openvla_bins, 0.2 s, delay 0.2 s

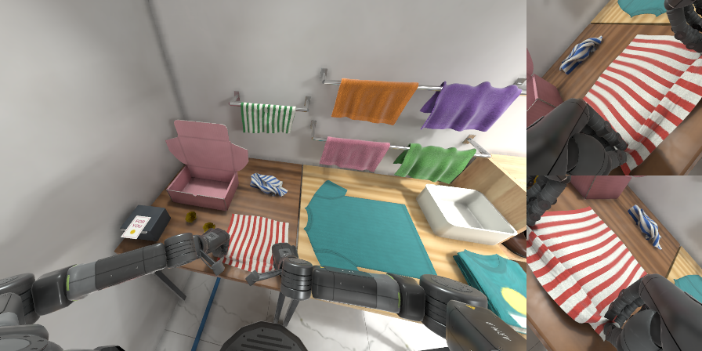R 51 307 624, 1 74 68, -11 -67 73, 0, tips 16 42 122, 21 56 124, 4 56 125, -12 53 122, -27 55 109. L -145 275 656, -1 74 68, -49 59 -64, 0, tips 15 -39 125, 22 -51 126, 4 -48 126, -13 -47 122, -28 -49 109. Base. Head 8 42. Camera 1435, 0 -73 -68

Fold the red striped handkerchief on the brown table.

130 117 127 128 128 128 1 128 128 128 128 128 128 128 128 128 128 128 128 128 128 128 129 116 126 128 128 128 0 128 128 128 128 128 128 128 128 128 128 128 128 128 128 128 128 128 128 128 128
